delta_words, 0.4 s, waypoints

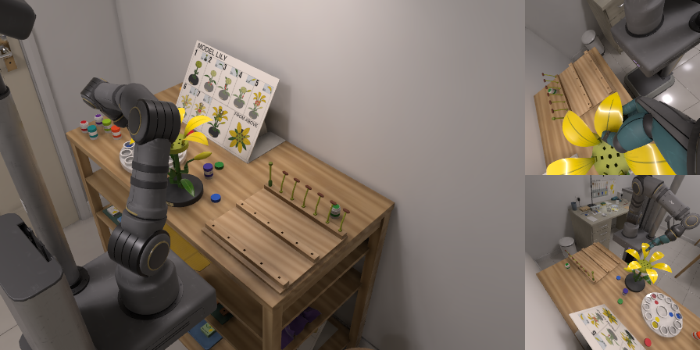R -261 766 1082, 72 41 55, 3 78 -63, 0, tips 14 35 102, 18 47 104, 4 46 101. Base. Camera 1022, 0 64 77, 100 0 0

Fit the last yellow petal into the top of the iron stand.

R down 5t501511495i499493497m500495497 B500500500
